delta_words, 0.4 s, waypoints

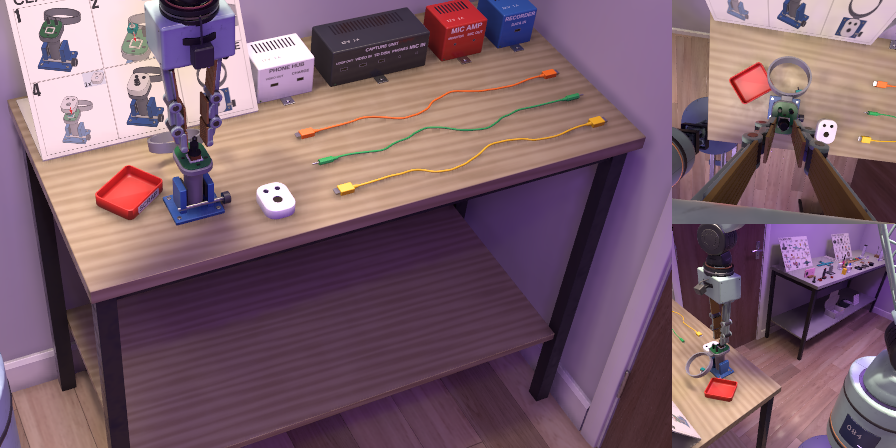R -149 1170 1440, 1 100 0, 90 -1 43, 30. Base. Camera 1342, 5 69 73, 100 -7 0

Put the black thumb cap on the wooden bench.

R right 1 down 10 tipleft 1 close 4
